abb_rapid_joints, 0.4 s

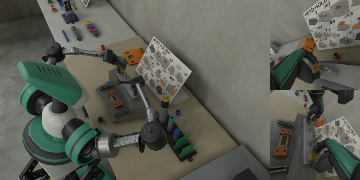R joints 137 50 -111 114 95 -52 25, 528 -83 161, 0 0 -100, 76 65 0, 25, tips 16 27 124, 24 67 125, 7 68 125, -10 40 64, -21 39 58. L joints 122 39 -95 102 67 -85 80, 603 112 163, 1 -1 -100, -96 -26 -1, 25, tips 14 -26 124, 23 -65 125, 6 -67 125, -10 -40 64, -21 -40 58. Torso joints 142. Base. Camera -130 -701 1168, 49 46 -74, 68 -73 -1
T_ROB_R: MoveAbsJ [137.5,50.4,-111.1,114.3,95.1,-51.7,24.7], vmax, fine, tool0;
T_ROB_R: g_MoveTo 24.8;
T_ROB_R: Set_thumb [15.6,27.4,124.0];
T_ROB_R: Set_index [24.2,66.8,125.1];
T_ROB_R: Set_middle [6.5,67.5,124.7];
T_ROB_R: Set_ring [-10.0,40.5,63.8];
T_ROB_R: Set_little [-20.9,39.0,57.9];
T_ROB_L: MoveAbsJ [121.7,38.7,-94.8,102.1,66.9,-84.7,79.5], vmax, fine, tool0;
T_ROB_L: g_MoveTo 25.1;
T_ROB_L: Set_thumb [14.3,-26.0,123.9];
T_ROB_L: Set_index [23.2,-64.9,124.7];
T_ROB_L: Set_middle [6.1,-67.2,124.6];
T_ROB_L: Set_ring [-9.7,-40.2,64.4];
T_ROB_L: Set_little [-21.3,-39.5,58.5];
Set_torso [142.0];
Set_base [0.0,0.0,0.0];

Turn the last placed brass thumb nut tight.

T_ROB_R: MoveAbsJ [144.7,37.7,-116.1,117.5,79.2,-70.5,85.4], vmax, fine, tool0;
T_ROB_R: g_MoveTo 9.1;
T_ROB_R: Set_thumb [16.4,48.7,117.9];
T_ROB_R: Set_index [22.2,55.4,122.1];
T_ROB_R: Set_middle [5.9,58.4,121.8];
T_ROB_R: Set_ring [-9.9,40.4,59.5];
T_ROB_R: Set_little [-20.2,39.0,54.1];
T_ROB_L: MoveAbsJ [116.7,48.2,-90.1,99.8,84.5,-62.4,24.8], vmax, fine, tool0;
T_ROB_L: g_MoveTo 8.7;
T_ROB_L: Set_thumb [16.6,-50.5,115.8];
T_ROB_L: Set_index [22.3,-55.1,121.8];
T_ROB_L: Set_middle [6.2,-57.5,121.1];
T_ROB_L: Set_ring [-9.7,-40.2,60.4];
T_ROB_L: Set_little [-20.5,-40.0,55.0];
Set_torso [143.2];
Set_base [0.1,0.0,0.0];
